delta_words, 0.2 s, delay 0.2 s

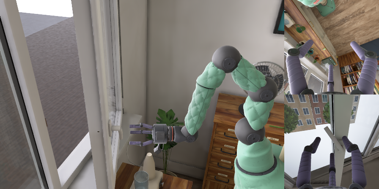R -41 707 840, -100 0 -1, 1 49 -87, 66. L 474 459 404, 0 100 0, 94 0 -34, 102. Camera 2060, 0 52 85, 100 0 0

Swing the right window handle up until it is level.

R left 15 away 1 L right 0 tipaway 0
